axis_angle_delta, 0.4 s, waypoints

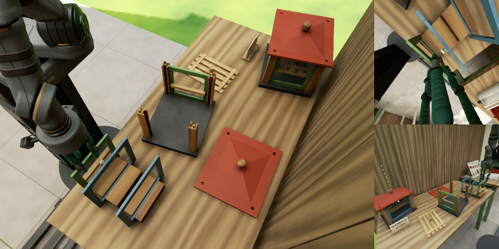R 356 -149 947, 0 0 -100, 100 1 0, 45. Base. Camera 784 -265 1680, -27 43 -86, 86 51 -1

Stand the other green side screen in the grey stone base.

position: 0.0 0.0 -2.7; rotation: -0.69 -0.69 -0.20 0.2
base: 0.0 0.0 0.0
